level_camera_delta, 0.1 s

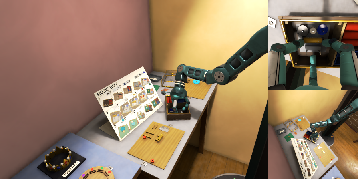R 207 697 960, 0 100 -1, 57 1 82, 50, tips 0 -34 153, 30 17 152, -27 15 152. Base. Camera 734, -5 48 87, 99 10 0

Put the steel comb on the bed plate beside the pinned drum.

R502492499500500500505t500500500i499500500m493504501 B500500500
